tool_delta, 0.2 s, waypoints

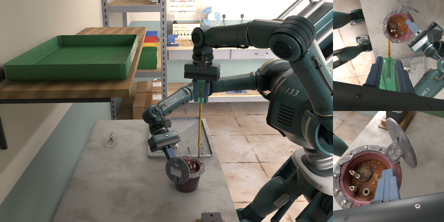R 25 603 919, 40 69 -60, -77 -10 -63, 0. L 115 368 968, 0 100 0, -93 0 36, 23. Base. Camera 703, 0 39 92, 100 1 0

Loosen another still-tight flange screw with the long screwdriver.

R495499503501499501500 L500501506500499511477
